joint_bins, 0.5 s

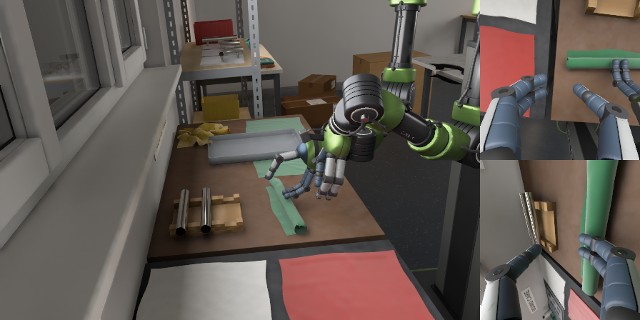R joints -53 3 86 -93 -48 -88, 540 123 875, 78 7 -62, -61 -6 -79, 56, tips 0 -37 145, 12 36 147, -12 35 147. L joints 20 0 123 48 -115 89, 465 272 932, 27 0 -96, 0 -100 0, 39, tips 0 29 145, 12 -28 147, -12 -28 147. Torso joints 626. Base. Camera 669 1107 1370, -3 -92 -39, -100 6 -7

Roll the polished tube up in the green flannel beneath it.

128 128 125 125 128 132 112 128 128 128 128 128 128 128 128 128 128 128 128 128 128 128 81 128 128 128 128 128 128 128 128 128 128 128 128 128
